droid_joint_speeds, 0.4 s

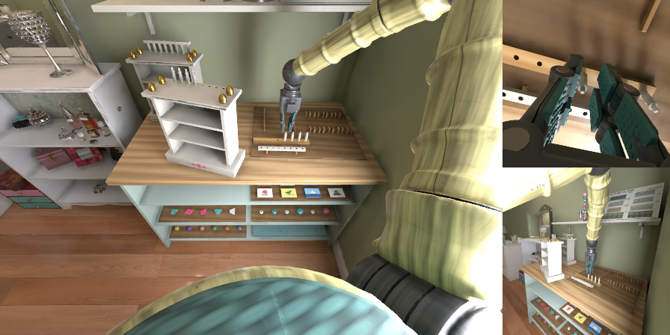R joints 140 38 7 96 -45 -50 39, 744 -488 90, 0 0 -100, -45 -89 0, 20. Torso joints 516. Base. Camera 123 -34 615, 62 -29 -73, -42 -91 0

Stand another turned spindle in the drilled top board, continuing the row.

[-0.04, 0.00, -0.01, 0.00, 0.00, 0.04, 0.00, 0.82, 0.000, 0.000, 0.000, 0.000]
